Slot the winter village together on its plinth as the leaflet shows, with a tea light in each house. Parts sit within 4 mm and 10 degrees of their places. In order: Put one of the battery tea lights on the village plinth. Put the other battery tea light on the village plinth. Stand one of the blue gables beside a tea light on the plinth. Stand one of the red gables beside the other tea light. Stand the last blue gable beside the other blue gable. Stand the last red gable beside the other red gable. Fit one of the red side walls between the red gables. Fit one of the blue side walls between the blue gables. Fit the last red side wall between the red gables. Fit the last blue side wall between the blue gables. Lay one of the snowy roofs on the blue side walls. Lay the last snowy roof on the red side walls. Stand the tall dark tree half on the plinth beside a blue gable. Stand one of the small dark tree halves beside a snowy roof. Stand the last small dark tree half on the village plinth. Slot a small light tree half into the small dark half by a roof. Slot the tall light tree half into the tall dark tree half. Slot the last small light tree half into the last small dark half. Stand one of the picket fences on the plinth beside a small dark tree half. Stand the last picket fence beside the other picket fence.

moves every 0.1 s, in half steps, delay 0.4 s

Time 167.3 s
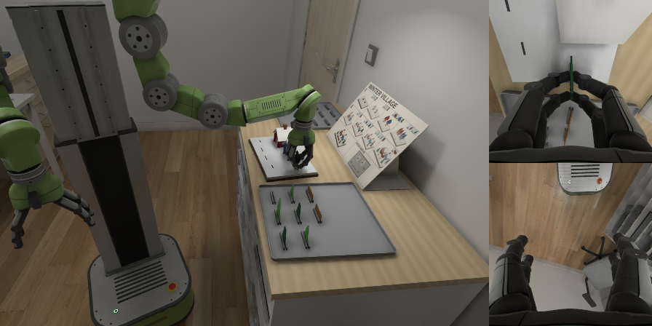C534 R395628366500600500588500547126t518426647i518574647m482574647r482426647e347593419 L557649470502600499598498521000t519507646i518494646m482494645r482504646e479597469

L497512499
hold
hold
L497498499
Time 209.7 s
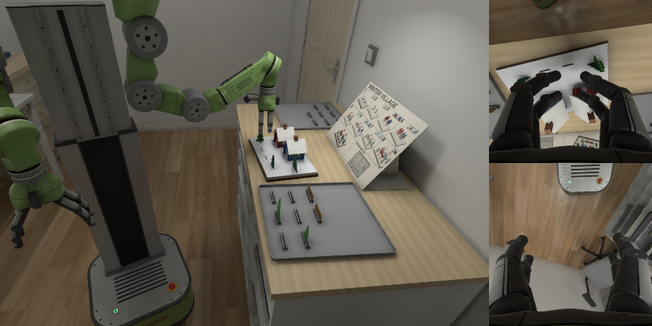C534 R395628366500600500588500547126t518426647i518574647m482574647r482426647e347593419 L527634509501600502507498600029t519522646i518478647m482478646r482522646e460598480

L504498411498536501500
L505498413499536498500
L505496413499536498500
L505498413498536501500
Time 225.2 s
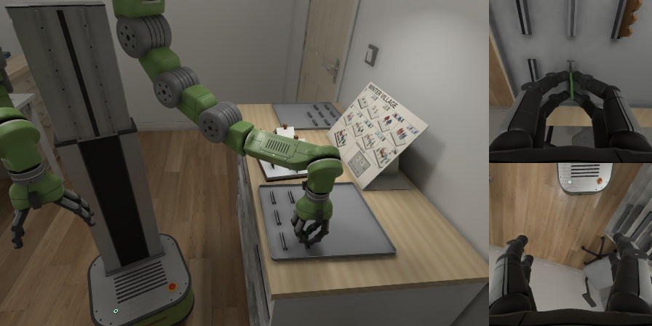C534 R395628366500600500588500547126t518426647i518574647m482574647r482426647e346593419 L552656388500600500599500510002t519509647i518491647m482491647r482506647e488588431

L498486501t500476485i500534477m500533477r500465475
L498472504
L495458511500504500500m500533478
L491452523499510498500
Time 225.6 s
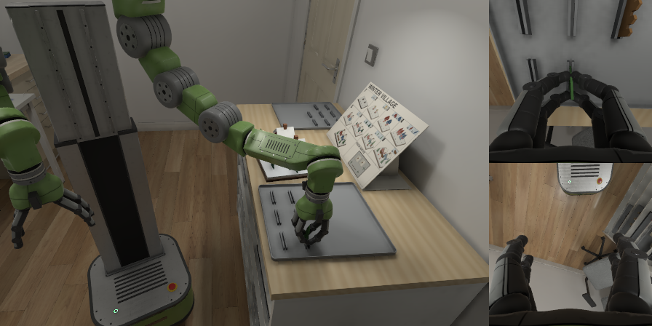C534 R395628366500600500588500547126t518426647i518574647m482574647r482426647e346593419 L552656388500600500599500510000t519507646i518493646m482494646r482505646e488588431

L486460548500522500500
L481474570500532500500
L481482580500536500500
L479486581500538500500
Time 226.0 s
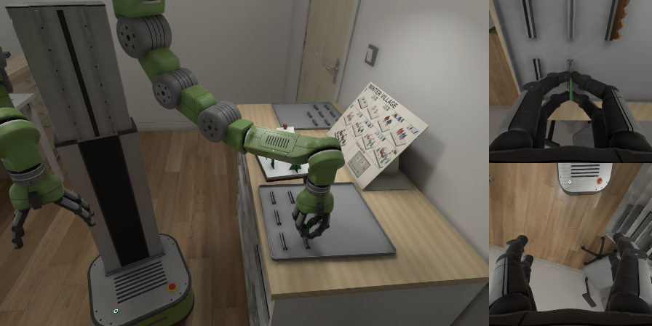C534 R395628366500600500588500547126t518426647i518574647m482574647r482426647e346593419 L552650390500600500600500508000t519506645i518494646m482495645r482504646e487588432

L479486581500538500500
L479488581500538500500
L480488583501538502500
L480486583503538501500
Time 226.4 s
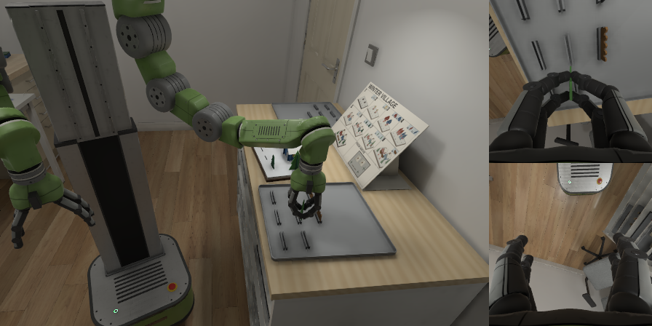C534 R395628366500600500588500547126t518426647i518574647m482574647r482426647e346593419 L549644404501600499599499485000t519506645i518494646m482495645r482504646e482593440

L479486581502538499500
L479488581500538500500
L480486583500538500500
L480486583500538500500
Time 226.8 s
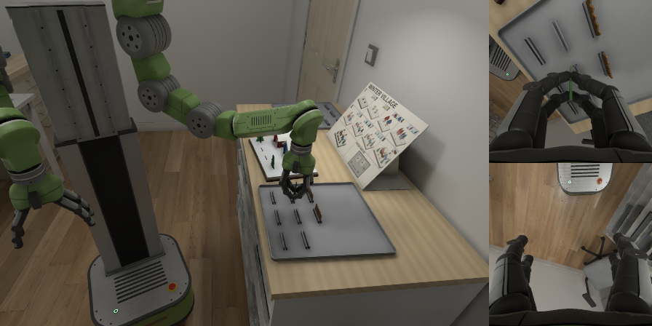C534 R395628366500600500588500547126t518426647i518574647m482574647r482426647e347593419 L545642422501600498591498458000t519506645i518494646m482495645r482504646e475596450

L479486581502538499500
L479486581502538499500
L479486581500538500500
L479488581500538500500
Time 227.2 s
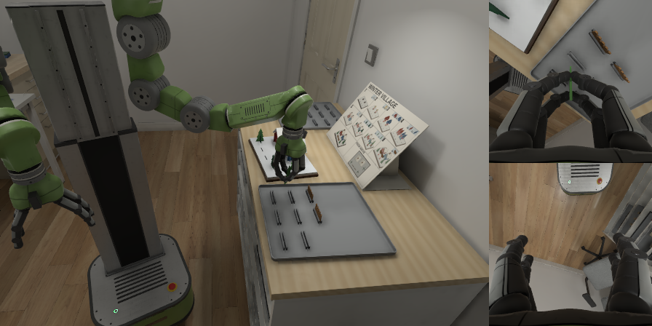C534 R395628366500600500588500547126t518426647i518574647m482574647r482426647e347593419 L541639439501600497575497434000t519506645i518494646m482495645r482504646e469596458

L479488581502538499500
L480488578502536499500
L481492570502532499500
Re500502500 L485500560500528500500e485482514
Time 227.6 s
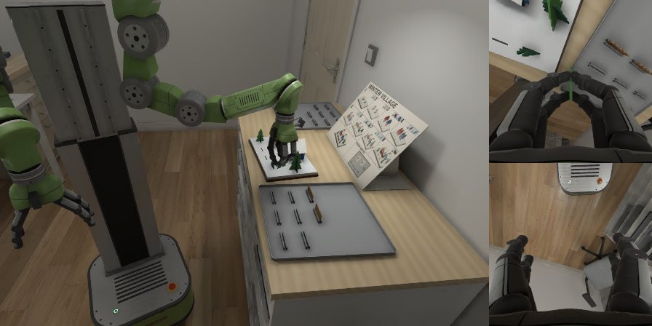C534 R395628366500600500588500547126t518426647i518574647m482574647r482426647e347593419 L537636457501600496554496416000t519506645i518494646m482495645r482504646e463593464

L489508545500522500500
L491512530502514499500
L495510515502506499500
hold
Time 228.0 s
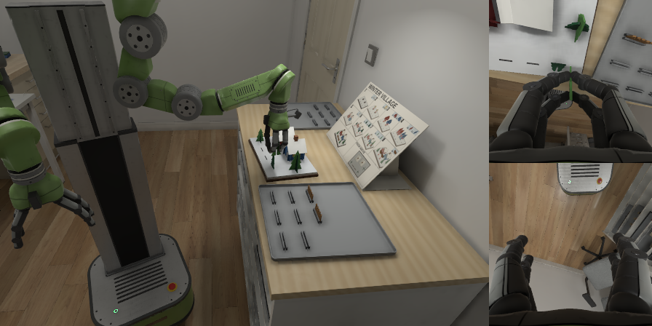C534 R395628366500600500588500547126t518426647i518574647m482574647r482426647e347593419 L533635473501600496530496405000t519506645i518494646m482495645r482504646e458591469

hold
hold
hold
L497514499503502501500
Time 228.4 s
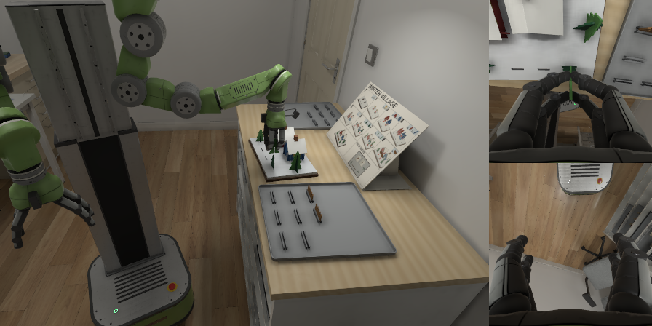C534 R395628366500600500588500547126t518426647i518574647m482574647r482426647e347593419 L532637478501600496522496402000t519506645i518494646m482495645r482504646e457589471

L497530499504502502500
L498536501
L498534501
L498526501
L497518499
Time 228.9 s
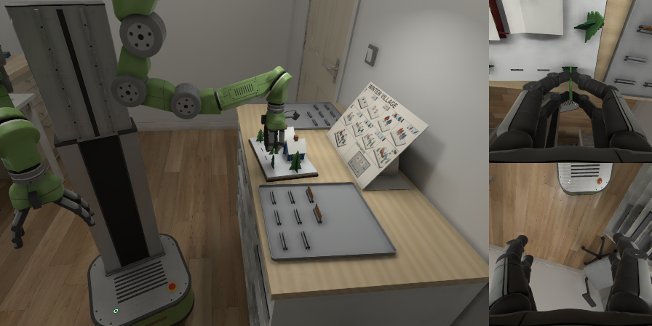C534 R395628366500600500588500547126t518426647i518574647m482574647r482426647e347593419 L532639478500600498521498402000t519506645i518494646m482495645r482504646e457590470

L497524499
L498534501
L498528501
L498514501
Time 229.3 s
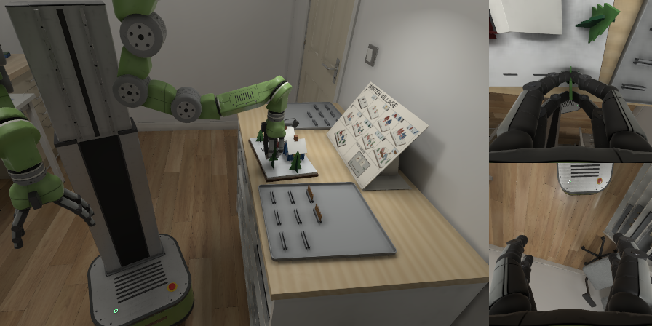C534 R395628366500600500588500547126t518426647i518574647m482574647r482426647e347593419 L533646478500600498521498402000t519506645i518494646m482495645r482504646e457593470

L497504499
hold
hold
L498498501
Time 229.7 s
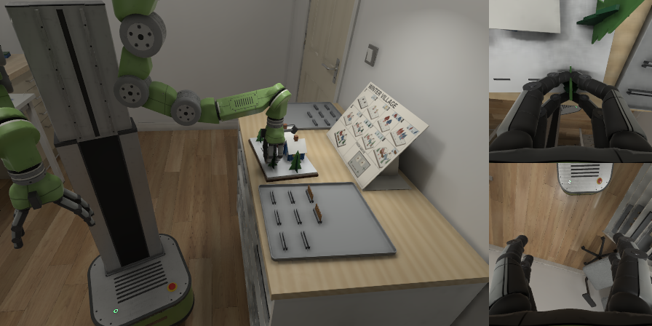C534 R395628366500600500588500547126t518426647i518574647m482574647r482426647e347593419 L533652478500600498521498402000t519506645i518494646m482495645r482504646e456596470

hold
Lt500483491i500526485m500526485r500473484
Lt500494498i500510496m500509496r500490496
Lt500501500i500499500m500499500r500501500
Lt500501500i500499500
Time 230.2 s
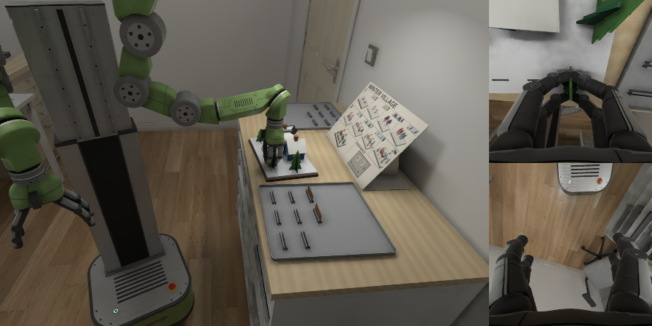C534 R395628366500600500588500547126t518426647i518574647m482574647r482426647e347593419 L532652478500600498521498402000t519506645i518494646m482495645r482504646e456596470

Lt500501499i500498499m500499499r500502499
Lt500502499i500498499m500499499r500502499
Lt500506500i500495500m500495500r500507500
Lt500511501i500490501m500490501r500511501
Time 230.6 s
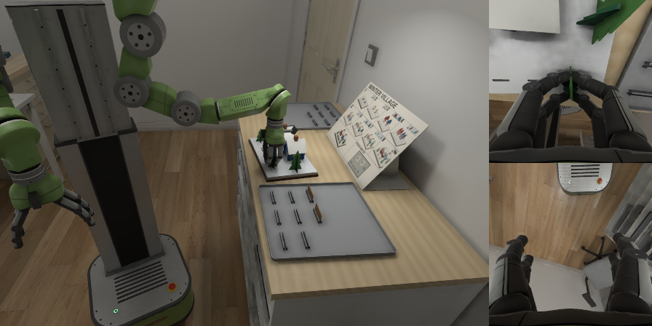C534 R395628366500600500588500547126t518426647i518574647m482574647r482426647e347593419 L533652478500600498521498402000t519508646i518492646m482493646r482505647e456596470

Lt500508501r500510501
Lr500507500
Li500498500m500497500
hold
Lm500499500r500501500
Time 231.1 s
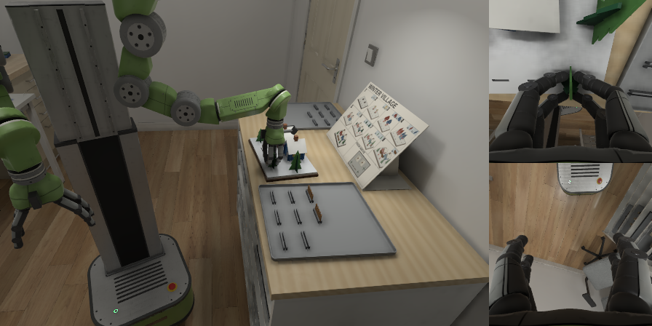C534 R395628366500600500588500547126t518426647i518574647m482574647r482426647e347593419 L533652478500600498521498402011t519514646i518487646m482488646r482512646e456596470

hold
L498492501
L497472502
L497450499
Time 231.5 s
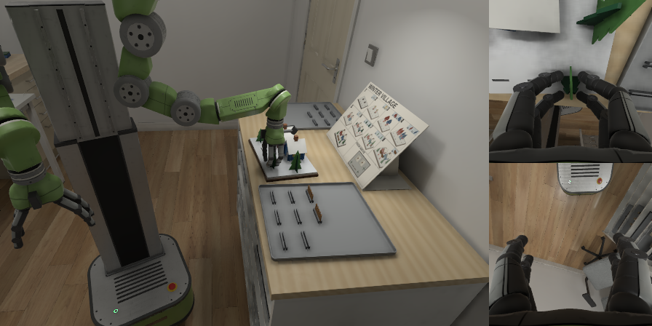C534 R395628366500600500588500547126t518426647i518574647m482574647r482426647e347593419 L533652478500600498521498402021t519518646i518481647m482482646r482518646e456596470

L499426496500496500500
L503414491501490502500
L514438481501480502500
L522472471500468500500
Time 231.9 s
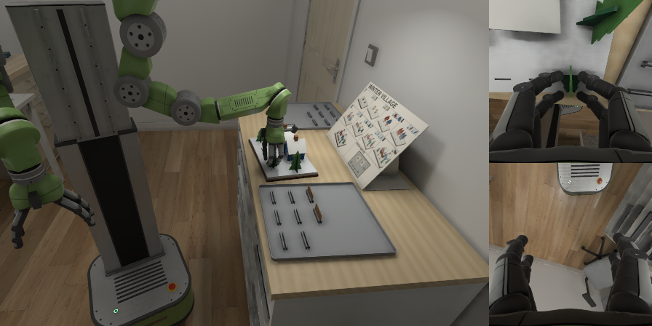C534 R395628366500600500588500547126t518426647i518574647m482574647r482426647e347593419 L533650478500600498521498402021t519518646i518481647m482482646r482518646e456595470

L526494466498462501500
L528502467500464500500
L527506465500464500500
L526508466500462500500
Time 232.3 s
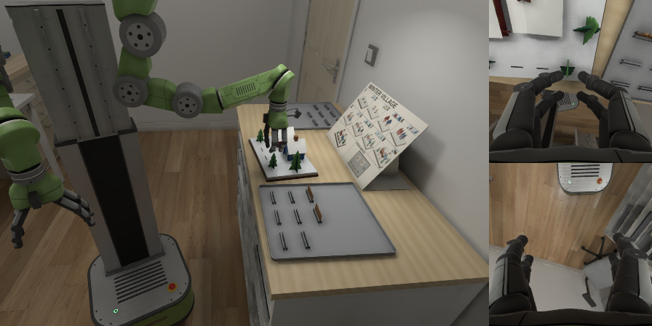C534 R395628366500600500588500547126t518426647i518574647m482574647r482426647e347593419 L534635476500600499529499404021t519518646i518481647m482482646r482518646e459589470

L526510466500462500500
L526510466499464498500
L525510465499464498500
L525510465500462500500
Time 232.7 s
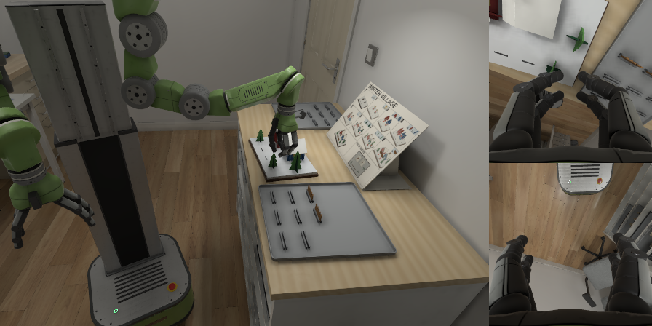C534 R395628366500600500588500547126t518426647i518574647m482574647r482426647e347593419 L540635468500600499554499416021t519518646i518481647m482482646r482518646e465590468

L526510466500462500500
L526510466499464498500
L526510466499464498500
L526510466502462499500
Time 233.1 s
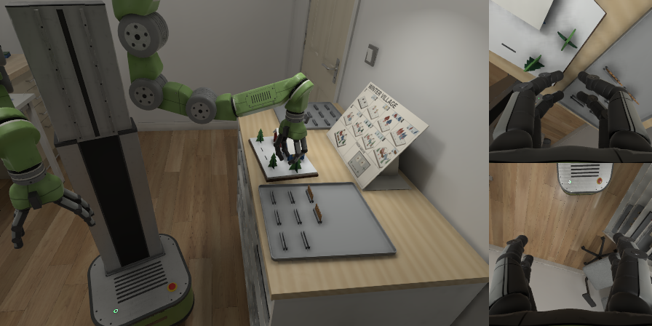C534 R395628366500600500588500547126t518426647i518574647m482574647r482426647e347593419 L547638461500600499575499434021t519518646i518481647m482482646r482518646e471592465

L526510466502462499500
L526510466499464498500
L524510467499464498500
L524510467500464500500
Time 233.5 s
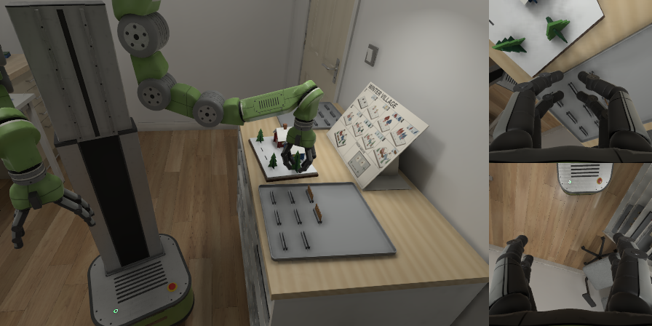C534 R395628366500600500588500547126t518426647i518574647m482574647r482426647e347593419 L553641453500600499591500458021t519518646i518481647m482482646r482519646e478593462

L521512470500466500500
L518514476499472498500
L512514482501480497500
L508512487501486497500
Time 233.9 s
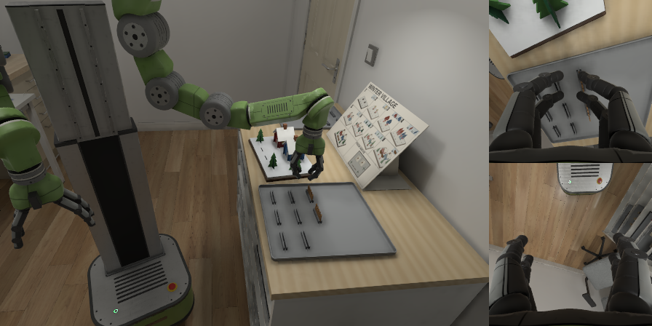C534 R395628366500600500588500547126t518426647i518574647m482574647r482426647e347593419 L559643446500600500599500484021t519518646i518481647m482482646r482519646e484593459

L503506493
hold
L497498502500500500500
hold
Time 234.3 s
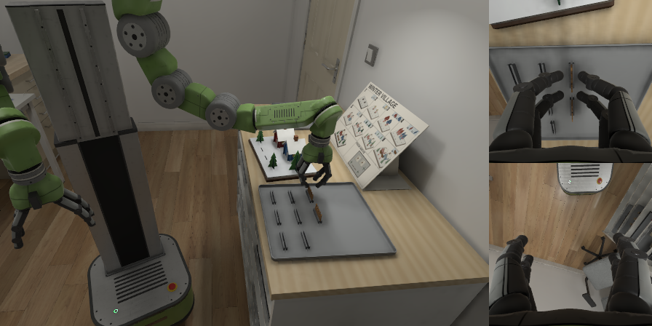C534 R395628366500600500588500547126t518426647i518574647m482574647r482426647e347593419 L564647440500600500600500506021t519518646i518481647m482482646r482519646e488592456

L496500501t500498500i500503500m500503500r500498500e503512498
L497518499t500495500i500505500m500505500r500496500e500516500
L497534499
L498536501t500495500i500505500m500505500r500496500
L497530502t500495500i500505500m500505500r500495500
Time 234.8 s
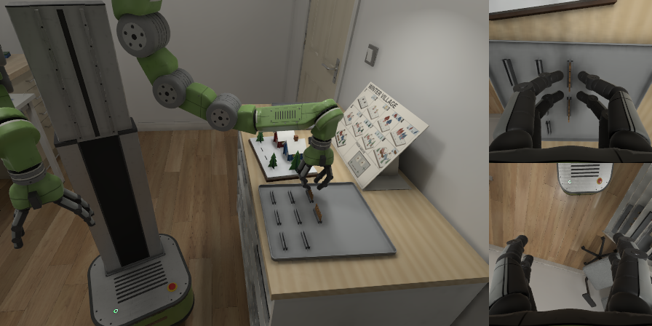C534 R395628366500600500588500547126t518426647i518574647m482574647r482426647e347593419 L564648439500600500600500509021t519518646i518481647m482482646r482519646e489592455

L497514502t500495500i500505500m500505500
L497502499t500495500i500505500m500505500r500495500
Lt500495500i500505500m500505500r500495500
Lt500495500i500505500m500505500r500495500
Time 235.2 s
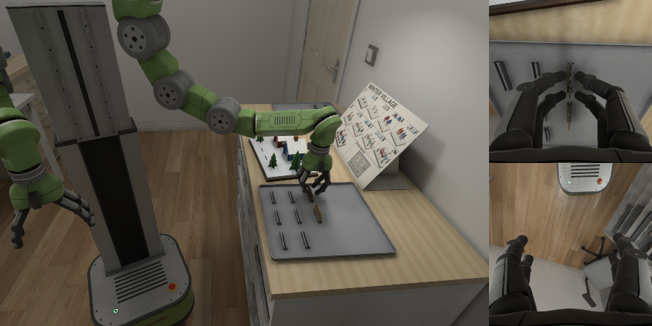C534 R395628366500600500588500547126t518426647i518574647m482574647r482426647e347593419 L564654439500600500600500509011t519513646i518486647m482486647r482515646e489595455

Lt500501500i500500499m500501500r500495500
Lt500495498i500508497m500507497r500494498
Lt500486493i500521489m500521489r500481490
Lt500476486i500532480m500533479r500470480
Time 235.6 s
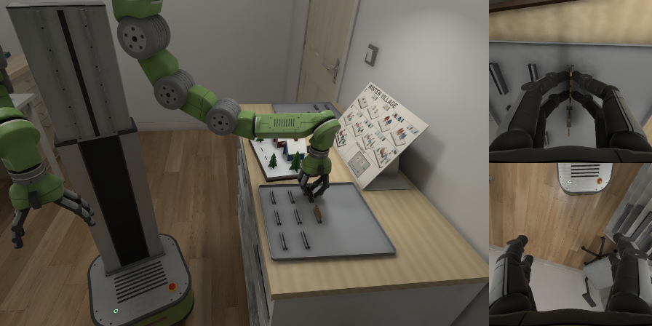C534 R395628366500600500588500547126t518426647i518574647m482574647r482426647e347593419 L564656439500600500600500509001t519508647i518491647m482491647r482510647e489596455

L497496502t500474484i500535476m500535476r500467477
L497486502
L497472502t500476485
L496458505
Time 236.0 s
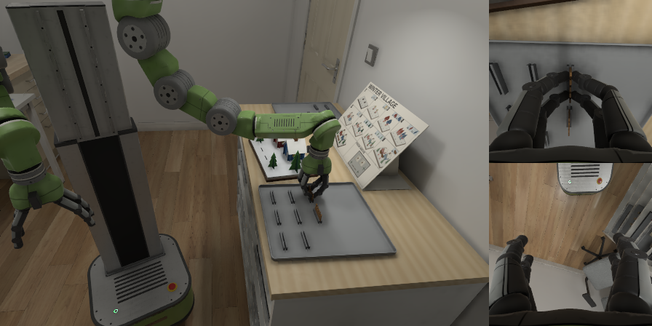C534 R395628366500600500588500547126t518426647i518574647m482574647r482426647e347593419 L564656439500600500600500509000t519507647i518492647m482493647r482507647e489596455

L490448514
L476442537498498501500
L463440560
L456440575500496500500
